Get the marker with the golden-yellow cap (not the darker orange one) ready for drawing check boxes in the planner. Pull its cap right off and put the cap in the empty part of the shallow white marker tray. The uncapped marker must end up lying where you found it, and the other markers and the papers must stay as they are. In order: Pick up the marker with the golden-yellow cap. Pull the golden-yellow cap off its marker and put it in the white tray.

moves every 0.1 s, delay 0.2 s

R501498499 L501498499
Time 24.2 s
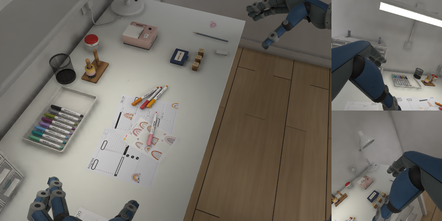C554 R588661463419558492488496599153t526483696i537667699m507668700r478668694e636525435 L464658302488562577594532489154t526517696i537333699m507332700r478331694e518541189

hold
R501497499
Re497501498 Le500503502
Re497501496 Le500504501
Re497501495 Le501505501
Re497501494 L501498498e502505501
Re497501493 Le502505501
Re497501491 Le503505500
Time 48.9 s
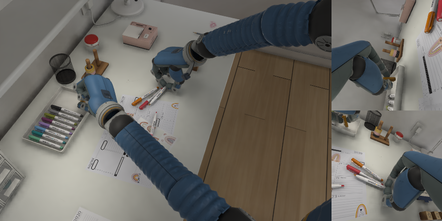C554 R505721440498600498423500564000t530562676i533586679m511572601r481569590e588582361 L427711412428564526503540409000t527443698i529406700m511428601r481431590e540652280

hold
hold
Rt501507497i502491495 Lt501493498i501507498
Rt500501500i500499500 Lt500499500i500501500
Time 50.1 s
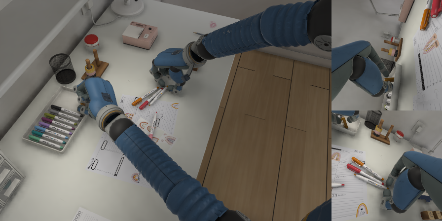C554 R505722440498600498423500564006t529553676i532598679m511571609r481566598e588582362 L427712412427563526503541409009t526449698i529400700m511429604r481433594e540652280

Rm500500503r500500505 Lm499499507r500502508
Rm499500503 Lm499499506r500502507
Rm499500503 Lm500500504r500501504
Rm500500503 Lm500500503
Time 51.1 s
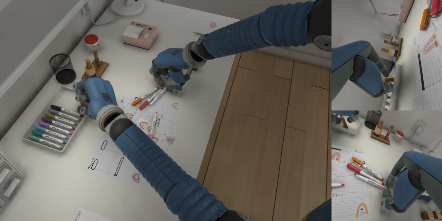C554 R505722440498600498423500564006t529553676i532599679m510570619r481564606e588582362 L427712412427563526503541409009t526450698i529400700m511430620r481435606e540652280

R502499499 L507496497
L508496497
hold
hold
Ri500499499
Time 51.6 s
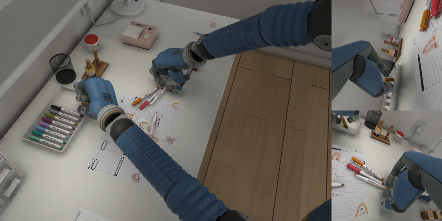C554 R506722440498600498423500564006t529553676i532598679m510570619r481564606e588582362 L427712412427563527502541409009t526450698i529400700m511430620r481435606e540650280

hold
hold
R502488499t500498500i499502500 L505493497
R502477499t500490500i498510500 L505491496
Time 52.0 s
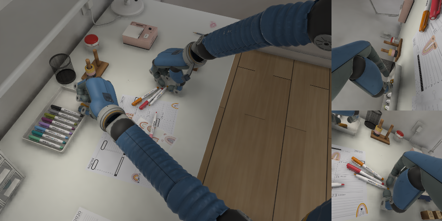C554 R506722440498600498423500564005t529553676i532598678m510570619r481564606e588582362 L428712412427563526503541409009t526450698i529400700m511430620r481435606e540650280

R505464499501500503500i499509500 L505487495
R509459499502499505500 L505485494
R510465499503498507500e527477518 L507487495
R511476500502498508500 L507488496
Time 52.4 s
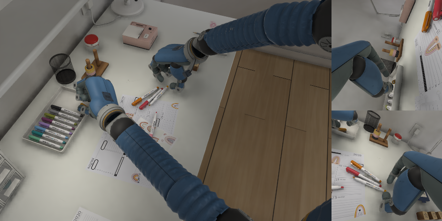C554 R506714440496600499423498564019t529543676i531607678m510570620r481564606e591578359 L428710411427563526503541409009t526450698i529400700m511430620r481435606e539647279

R511487499501497507500e510493511 L508492497
R510492498502497507500e497502496 L506494496
R510492498502497507500 L506494496
R512490498503498509500 L507493495
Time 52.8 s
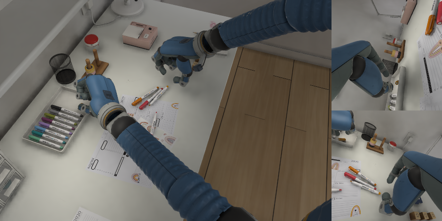C554 R509707441487599501422489562020t529542676i531607678m510570620r481564606e597572360 L429707410427563527503541409009t526450698i529400700m511430620r481435606e539642278

R516485500504497514500 L512493496
R521480500506495518500 L515494495
R524476502507494521500e487511494 L517497494
R525475503508494522500e493507510 L517498494
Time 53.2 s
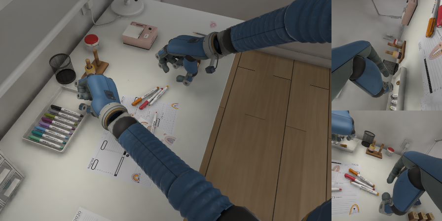C554 R512703441473596504422476558020t529542676i531607678m510570620r481564606e593575351 L431706409427563527502541409009t526450698i529400700m511430620r481435606e540636278

R524477503507495521500e497505522 L515498494
R522480502506495519500e499506528 L513498495
R517485502504496515500e499506528 L510499495
R512489501502497511500 L507498496
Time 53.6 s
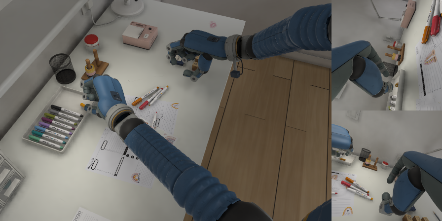C554 R518695443451587511428453550020t529542676i531607678m510570620r481564606e592576352 L436706408427563527502542409009t526450698i529400700m511430620r481435606e541630277

R507494499
hold
hold
hold
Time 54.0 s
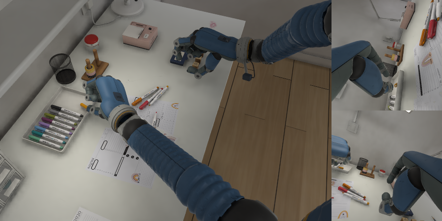C554 R521692443443581511431445547020t529542676i531607678m510570620r481564606e592576357 L437706408427563527502541409009t526450698i529400700m511430620r481435606e542628277

hold
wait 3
L500498499
hold
hold
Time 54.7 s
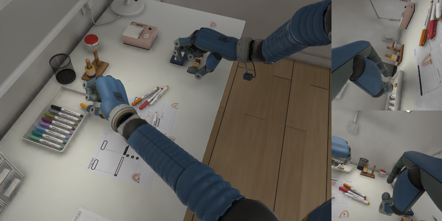C554 R521693443443581510431445548020t529542676i531607678m510570620r481564606e593576357 L438706408427563527502541409009t526450698i529400700m511430620r481435606e542628277

hold
hold
L501502502
L500506505
L498508507
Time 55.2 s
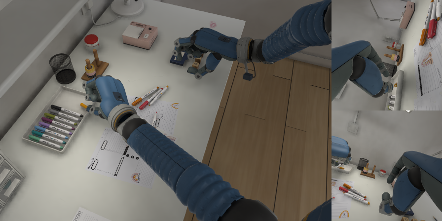C554 R521693443443581510431445548020t529542676i531607678m510570620r481564606e593576357 L437706408427563526502541409009t526450698i529400700m511430620r481435606e542628278

L496506507
L494502506
L494499506
L494498506
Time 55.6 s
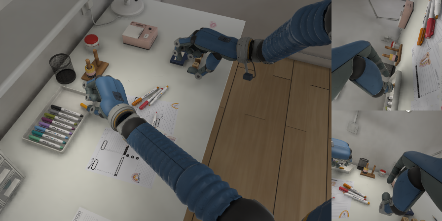C554 R521693443443581510431445548020t529542676i531607678m510570620r481564606e593576357 L436709410428564526503541409009t526450698i529400700m511430620r481435606e542635280

L495496505
L497489503
L500480499
L504470494503499499500
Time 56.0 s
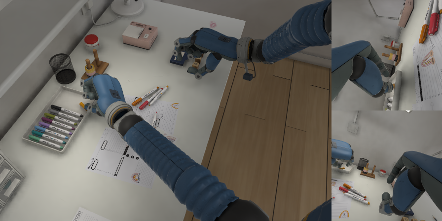C554 R521693443443581510431445548020t529542676i531607678m510570620r481564606e593576357 L433709413428564526503540409009t526450698i529400700m511430620r481435606e542640281

R501497499 L508463488505497496500
L513463481509495492500
L518464474511494489500
L520467469513493486500e495452472
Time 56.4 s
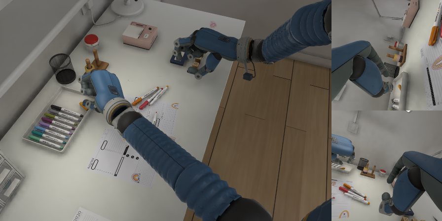C554 R521693443443581510431445548020t529542676i531607678m510570620r481564606e593576357 L434700411428564527505544410009t526450698i529400700m511430620r481435606e543629279

L521468466514492485500e495454469
L522469465514492484500
L522470466514492484500
L520473468513493485500
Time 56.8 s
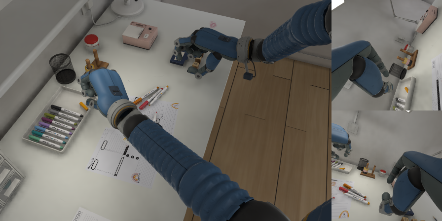C554 R521692443443581510431445548020t529542676i531607678m510570620r481564606e593576357 L441690403434568532518556419009t526450698i529400700m511430620r481435606e542611268

L518476472511494486500
L514481478508495489500
L510486484505496491500
L507491490
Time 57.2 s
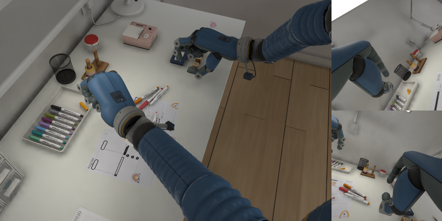C554 R521692443443581510431445548020t529542676i531607678m510570620r481564606e593576358 L448682394441571539532564430009t526450698i529400700m511430620r481435606e541600258

L503495494501499497500
L502498497
hold
hold
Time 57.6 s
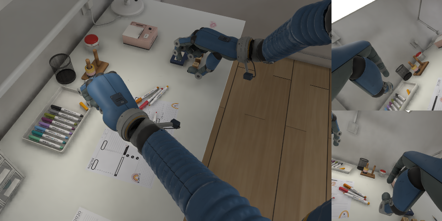C554 R521692443443581510431445548020t529542676i531607678m510570620r481564606e593576357 L450680391445573540538565434009t526450698i529400700m511430620r481435606e542597256

hold
hold
hold
hold
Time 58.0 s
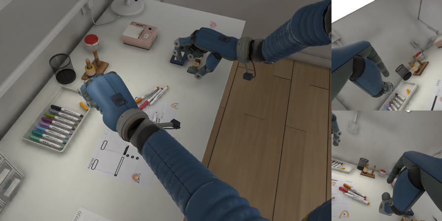C554 R521692443443581510431445548020t529542676i531607678m510570620r481564606e593576357 L450680391445573540538564434009t526450698i529400700m511430620r481435606e542597256

hold
hold
hold
hold
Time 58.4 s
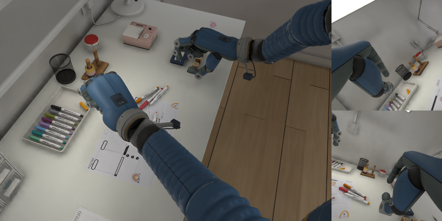C554 R521692443443581510431445548020t529542676i531607678m510570620r481564606e593576357 L450680391445573540538564434009t526450698i529400700m511430620r481435606e542597256

done
